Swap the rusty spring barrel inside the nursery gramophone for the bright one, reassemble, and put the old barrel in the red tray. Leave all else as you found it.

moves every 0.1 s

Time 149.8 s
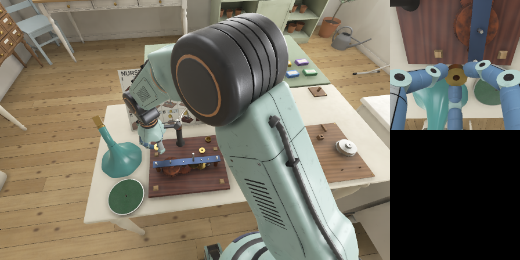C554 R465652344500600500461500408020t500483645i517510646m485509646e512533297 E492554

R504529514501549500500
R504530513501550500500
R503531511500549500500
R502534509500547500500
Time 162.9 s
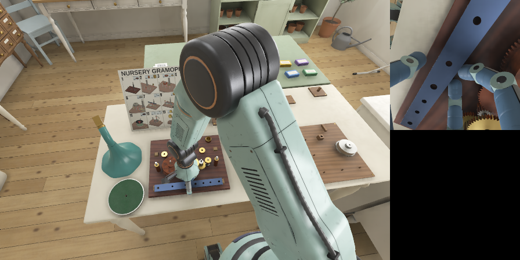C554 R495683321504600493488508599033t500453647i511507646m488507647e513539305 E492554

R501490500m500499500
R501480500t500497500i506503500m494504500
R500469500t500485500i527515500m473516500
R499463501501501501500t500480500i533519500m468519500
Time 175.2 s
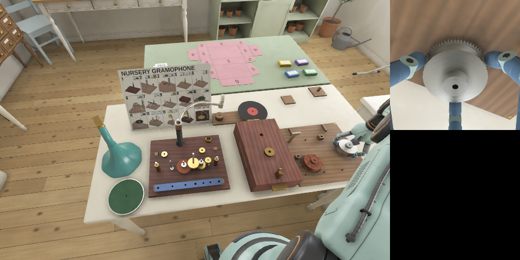C554 R679681362500600501489499599074t500455647i540523647m461523647e620581310 E492554

Rt500511500i489494500m510494500
Rt500504499i495497499m504497499
Rt500512497i484490495m515491496
Rt500521494i474484490m525485491
Rt500523494i472483490m527484490
R500498500i473484490
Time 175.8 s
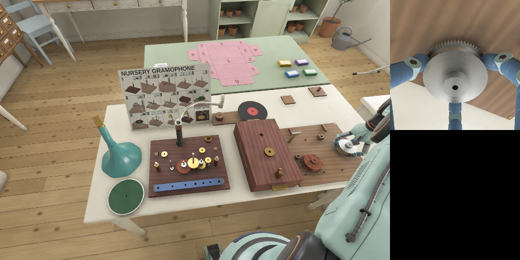C554 R679681362500600501489499599069t500457647i537522646m464521646e620581310 E492554

R500489500t500522494
R498478500
R489472499
R477470497
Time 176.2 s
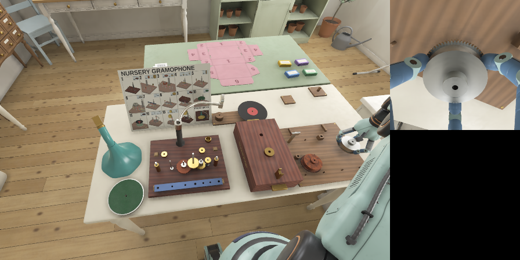C554 R676673362500600501489499599069t500457647i537522646m464521646e618574309 E492554

R460472495
R447476494499500500500
R442480493
R442482493
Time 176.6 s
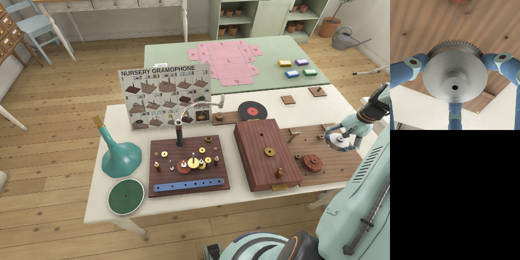C554 R654663359501600500489500599069t500457647i537522646m464521646e606552308 E492554

R440483492
R439483492i474483491
R441484493
R440485493
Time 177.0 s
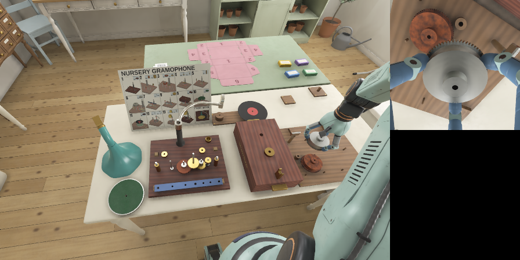C554 R627657355501600500489500599069t500457647i537521646m464521646e590536305 E492554

R441486492
R440486492
R441486493
R440487493
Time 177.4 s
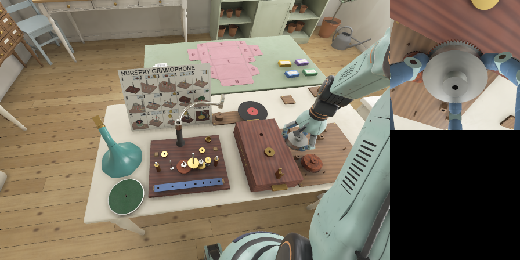C554 R601651352501600500490500599069t500457647i537521646m464521646e576526300 E492554

R440488493
R440488493
R439488493
R439489493
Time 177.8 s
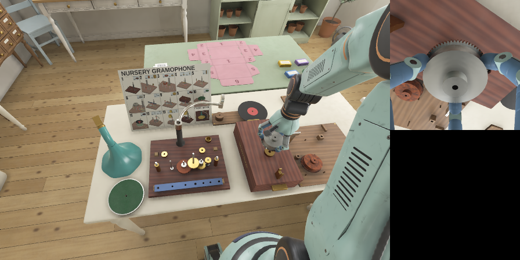C554 R578647349501600500490500599069t500457647i537521646m464521646e563519294 E492554

R439490493
R440491494
R440491494
R439492493500500500500
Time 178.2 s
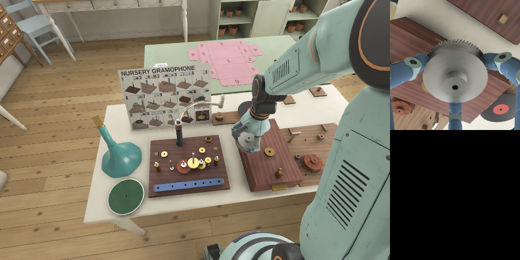C554 R549643345501600500490500599069t500457647i537521646m464521646e552515288 E492554

R438493493
R438494494
R439495494
R438497494m525483491
